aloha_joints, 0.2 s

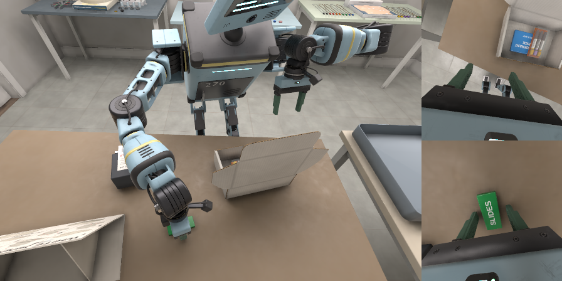R joints 120 31 -92 56 90 -86 -72, 670 -290 14, 0 0 -100, 99 14 0, 61. L joints 152 42 -91 131 103 -90 88, 404 149 202, 26 0 -97, 0 -100 0, 80. Torso joints 309. Base. Camera 888 -258 667, -63 16 -76, 21 98 3
[2.654, 0.740, -1.593, 2.282, 1.795, -1.564, 1.540, 0.73, 2.101, 0.533, -1.607, 0.981, 1.569, -1.495, -1.265, 0.56, 0.309, 0.000, 0.000, 0.000]

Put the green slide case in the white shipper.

[2.653, 0.740, -1.593, 2.282, 1.795, -1.564, 1.540, 0.73, 2.101, 0.536, -1.607, 0.987, 1.568, -1.495, -1.261, 0.42, 0.309, 0.000, 0.000, 0.000]
